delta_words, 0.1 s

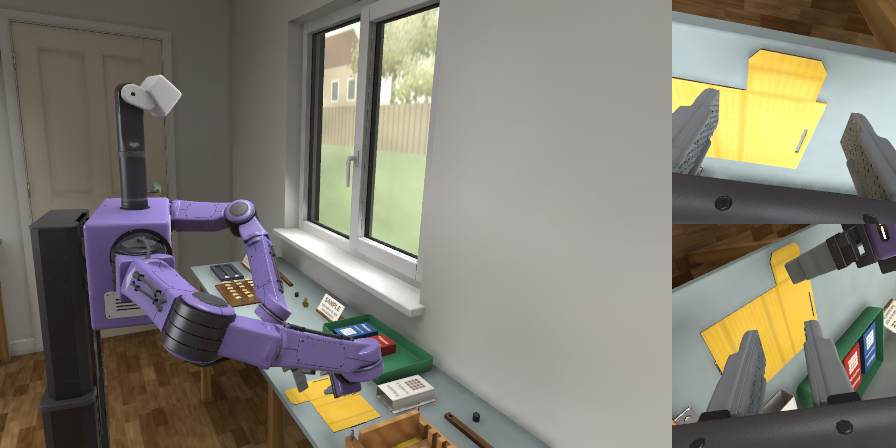R 8 579 911, -30 67 68, -27 -74 62, 32. L -85 661 1059, 27 95 16, -49 -1 87, 94. Base. Camera 1486, 1 22 98, 100 -4 0

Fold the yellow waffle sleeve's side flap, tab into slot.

R right 0 L right 5 down 39 away 2 tipaway 4 tipright 7 B500500500
